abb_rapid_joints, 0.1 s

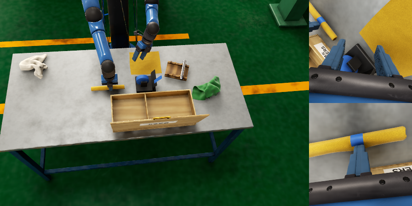R joints -8 41 39 0 -81 12, 646 -134 894, 0 0 -100, 7 100 0, 0. L joints -10 4 107 21 -92 43, 498 61 976, 23 -41 -88, -43 77 -47, 60. Torso joints 792. Base. Camera 1533 -129 2312, -46 15 -88, 18 98 8
T_ROB_R: MoveAbsJ [-8.1,41.0,39.5,0.1,-80.7,12.2], vmax, fine, tool0;
T_ROB_R: g_MoveTo 0.0;
T_ROB_L: MoveAbsJ [-9.8,3.9,106.6,21.4,-91.6,43.4], vmax, fine, tool0;
T_ROB_L: g_MoveTo 60.5;
Set_torso [791.8];
Set_base [0.0,0.0,0.0];

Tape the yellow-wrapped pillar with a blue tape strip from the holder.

T_ROB_R: MoveAbsJ [-8.0,42.1,37.0,0.1,-79.2,12.2], vmax, fine, tool0;
Set_base [0.0,-0.2,0.0];
